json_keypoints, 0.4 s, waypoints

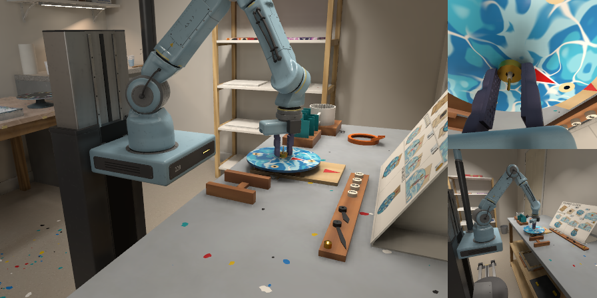R 503 15 50, 0 -1 -100, 76 65 0, 24. Base. Camera 766 -926 364, -42 86 -30, 90 43 -1
{"arm": {"points": [502.4, 16.1, 170.4, 485.8, 0.5, 50.5, 519.5, 29.6, 50.3]}, "base": [0.0, 0.0, 0.000]}

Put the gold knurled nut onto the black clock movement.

{"arm": {"points": [505.9, 5.5, 169.3, 495.4, 6.7, 49.3, 515.0, 2.9, 49.2]}}
